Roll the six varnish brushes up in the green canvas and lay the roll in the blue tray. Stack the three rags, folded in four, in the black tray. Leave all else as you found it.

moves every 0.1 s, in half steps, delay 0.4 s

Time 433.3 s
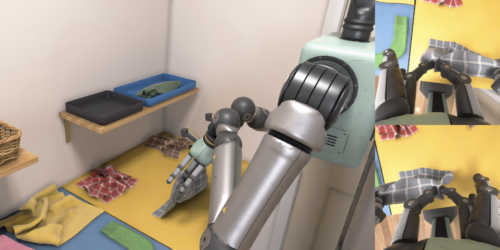C524 R533639498465590527560500580000t500494646i523577646m500511647r477577645e620621532 L514639469462590521548500588000t500506645i523412641m500488648r477422645e531622374

R503448499e496458500 L503448499e500458504
R503448499e496458498 L503448499e500458504
R503454499e498458499 L501454498e501458503
R501458498e500458500 L501458498e502460501
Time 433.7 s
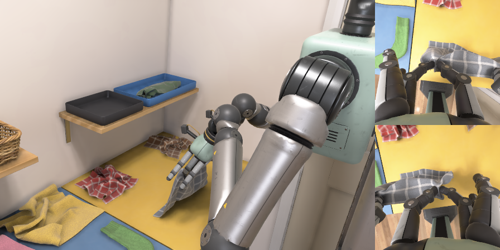C524 R533634498465590526560500580000t500493646i523577645m500511647r477578645e620616532 L514634469462590521548500588000t500506645i523412641m500488648r477422645e531617374

R500456500e500458500 L503456499e502458501
R502462501e503458499 L503462499e501458498
R503474499e506464501 L503474499e501462494
Le500482496
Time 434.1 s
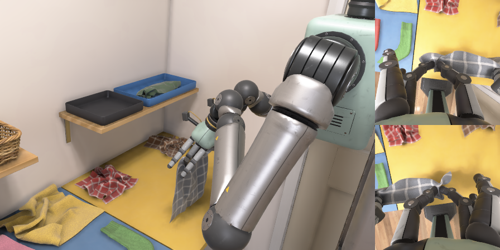C524 R533624498465590526560500580000t500493646i523578645m500511647r477578645e620609532 L514624469461590521548500588000t500506645i523412641m500488648r477422645e531610375

hold
hold
hold
hold
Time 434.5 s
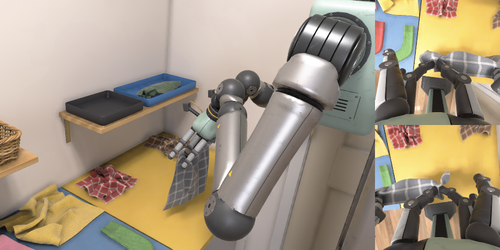C524 R533618498465590527560500580000t500493646i523578645m500511647r477578645e620599532 L515618469462590521548500588000t500506645i523412641m500488648r477422645e531600374

hold
hold
hold
hold
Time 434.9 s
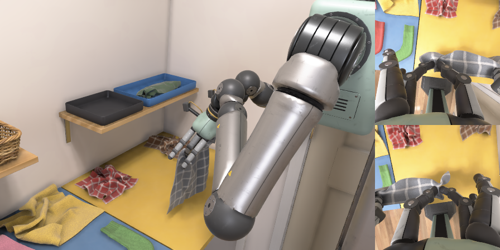C524 R533618498465590526560500580000t500493646i523578645m500511647r477578645e620600532 L514618469462590521548500588000t500506645i523412641m500488648r477422645e531600374

hold
hold
hold
hold
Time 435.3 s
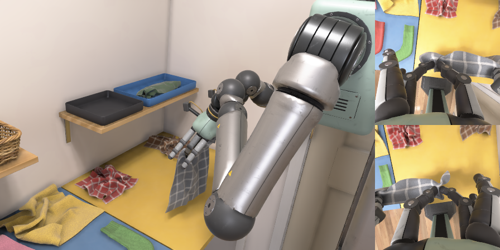C524 R533618498465590527560500580000t500493646i523578645m500511647r477578645e620600532 L515618469462590521548500588000t500506645i523412641m500488648r477422645e531600374

hold
hold
hold
hold
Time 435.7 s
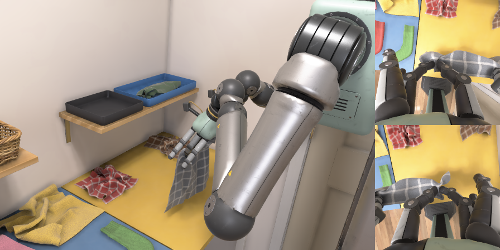C524 R533618498465590527560500580000t500493646i523578645m500511647r477578645e620600532 L515618469462590521548500588000t500506645i523412641m500488648r477422645e531600374

hold
hold
hold
hold
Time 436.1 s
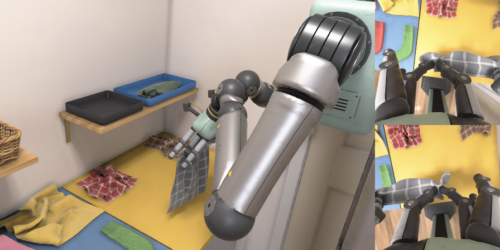C524 R533618498465590527560500580000t500493646i523578645m500511647r477578645e620600532 L514618469462590521548500588000t500506645i523412641m500488648r477422645e531600374

hold
hold
hold
hold
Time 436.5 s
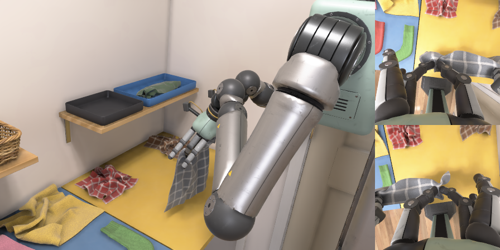C524 R533618498465590527560500580000t500493646i523578645m500511647r477578645e620600532 L515618469462590521548500588000t500506645i523412641m500488648r477422645e531600374

hold
R502504501498500499500 L500504500
R499510502 L499510502499500497500
R495520504496500495500 L494520503497500494500
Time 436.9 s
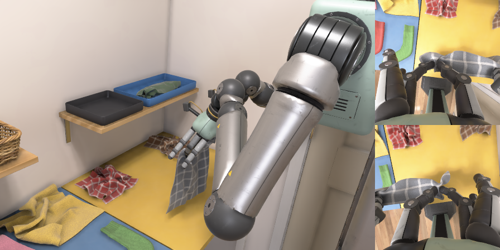C524 R533618498465590527560500580000t500493646i523578645m500511647r477578645e620600532 L515618469462590521548500588000t500506645i523412641m500488648r477422645e531600374

R491528509493500492500 L489528508496500491500
R481530515494500490500 L482530513494500490500
R472528519494500490500 L472528519494500490500
R465526524493500492500 L465526524494500490500
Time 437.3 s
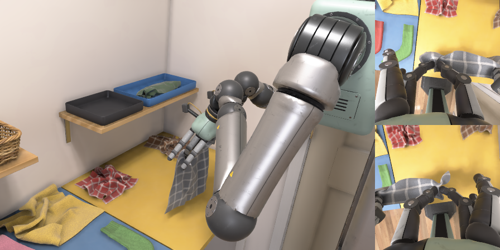C524 R532620499467591525560500580000t500493646i523578645m500511647r477578645e621601530 L514620470464591520548500588000t500506645i523412641m500488648r477422645e533601375

R460526529493500492500t500514494m500481492 L458524528494500490500
R460524529493500492500t500516492m500478489 L457524529496500491500t500487493m500521490
R461524527493500492500t500518491m500475488 L458524528495500493500t500484492m500524488
R462526525495500493500t500519489m500472485 L462526525495500493500t500483491m500527486
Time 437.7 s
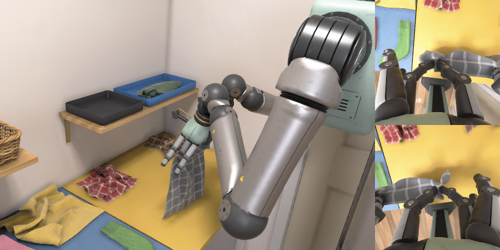C524 R526627503474595520560500580000t500493646i523578645m500511647r477578645e619605520 L508627474472595516548500588000t500506645i523412641m500488648r477422645e541606383

R465528524497500494500t500521488m500469483 L464528522495500493500t500481490m500530484
R468530522496500495500t500523487m500467481 L468530522497500494500t500479488m500532481
R471530521496500495500 L472532519498500495500t500478487m500534480
R472532519496500495500 L473534517497500496500
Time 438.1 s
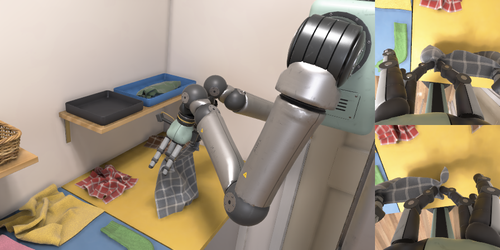C524 R517633509481597514560500580000t500494646i523578645m500511647r477578645e612606511 L498633480479597512549500587000t500506645i523412641m500488647r477422645e544607396

R472534519496500495500 L472532519496500495500
R475534516497500496500 L473532517496500495500
R475532516497500496500 L474532515497500496500
R478532516497500496500 L479532514497500496500
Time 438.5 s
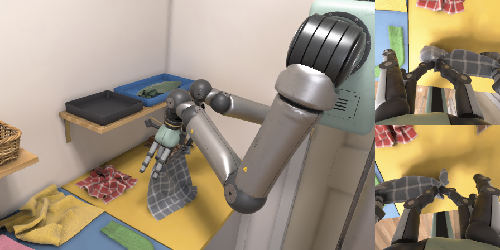C524 R509641514485598511560500580000t500494646i523578645m500511647r477578645e605605506 L491641485484598509549500587000t500506645i523412641m500488647r477422645e545607405

R482532513497500496500 L479530514497498496500
R482528513497500496500 L482530513499500497500
R485524512 L484526509499500497500
R489518508498500499500 L489518508499500497500
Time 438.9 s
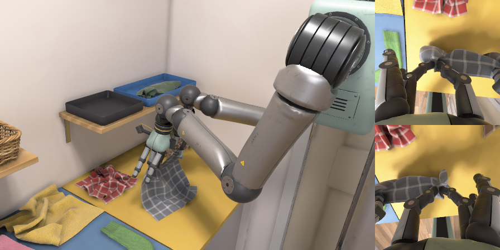C524 R504649517489599508560500580000t500494646i523578645m500511647r477578645e599603503 L485648488488599506549500587000t500506645i523412641m500488647r477422645e544605412

R494512506t500521488m500470483r500499500 L494510503t500483491m500526486r500501500
R499504502500500500500t500515493i500499501m500479490 L499504502t500489495m500518492
Rt500512494m500483492
hold
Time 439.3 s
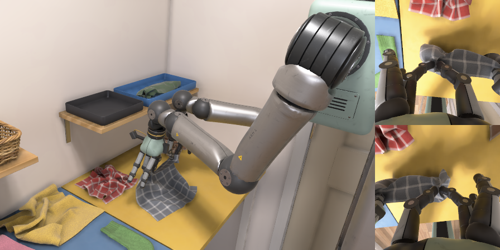C524 R500654520491599506560500580000t500494646i523578645m500511647r477578645e594601502 L481654491491599505548500588000t500506645i523412641m500488647r477422645e543603418

hold
L501498498r500499500
hold
R503500499i500501499r500501500 L501500498
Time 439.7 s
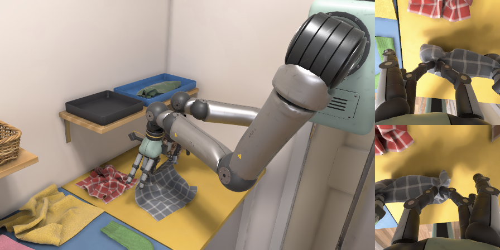C524 R499655520491599506560500580000t500494646i523577646m500511647r477577645e593601502 L481655491491599505548500588000t500506645i523412641m500488647r477423645e542603418

R504506497 L504506497
R506514497 L506514497
R509522496499500497500 L510522494498500499500
R513528493 L514528491499500497500
R516530491 L515530490499500497500
R521528486498502499500 L520528488
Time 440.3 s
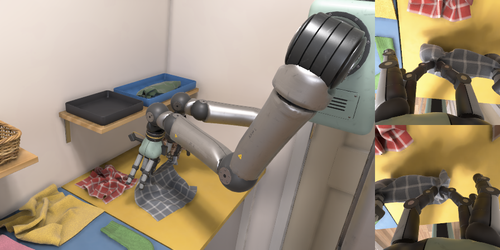C524 R500657520491599506560500580000t500494646i523578645m500511647r477578645e594601501 L481657491491599505548500588000t500506645i523412641m500488647r477422645e543603418

R526526485 L525526484498502499500
R530524482 L526524480
R531522480501502498500 L528522481
R529524479 L528522481500502500500
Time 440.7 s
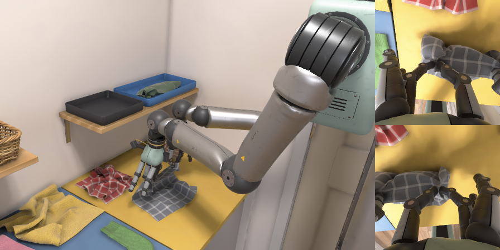C524 R503664518493600505561500579000t500494646i523578645m500511647r477578645e596603500 L484663489493600504548500587000t500506645i523412641m500488647r477422645e546604417

R528524481498502499500 L527524483499502497500
R527522483 L525524484499502497500
R525522484 L522522484
R524522485501502498500 L523522483
